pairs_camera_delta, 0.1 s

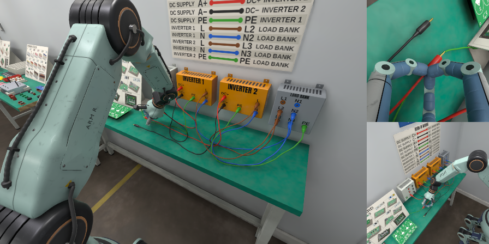R -172 -14 871, -42 45 79, 21 -80 57, 1, tips 0 -8 133, 6 4 130, -8 7 133. Camera 519, -6 -81 -58

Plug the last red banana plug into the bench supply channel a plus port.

position x=-4 y=-27 z=-21 rotation rx=+2.1 ry=+0.6 rz=-0.6 grip=-1 thumb thumb_x=+0 thumb_y=+10 thumb_z=-7 index index_x=-8 index_y=-5 index_z=-7 middle middle_x=+12 middle_y=-10 middle_z=-12
